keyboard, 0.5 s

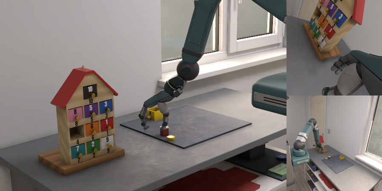R 25 535 1567, -2 100 -3, -93 -1 36, 48, tips 15 15 124, 21 78 126, 4 78 126. Base. Camera 638, -1 26 97, 100 3 0

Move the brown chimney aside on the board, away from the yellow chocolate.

> d36 f11 w114 k11 e30 j1 x1
